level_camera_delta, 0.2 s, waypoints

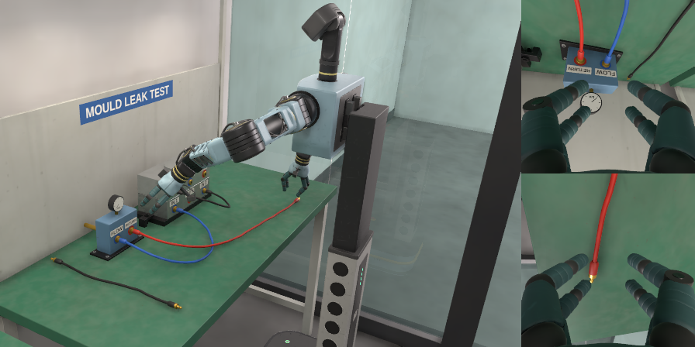R 195 878 1998, -17 98 13, -93 -20 30, 44, tips 19 -30 131, 19 30 131, -19 30 131, -19 -30 131. L -304 740 1505, -63 77 7, -18 -5 -98, 44, tips 18 30 131, 19 -31 131, -19 -30 131, -19 30 131. Base. Camera 948, 2 38 93, 100 -7 0

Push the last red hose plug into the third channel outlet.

R504505489488516489500t500500500i500500500m500501500r500500500 L500500500500500500501t500500500i500500500m500500500r500500500 B500500500
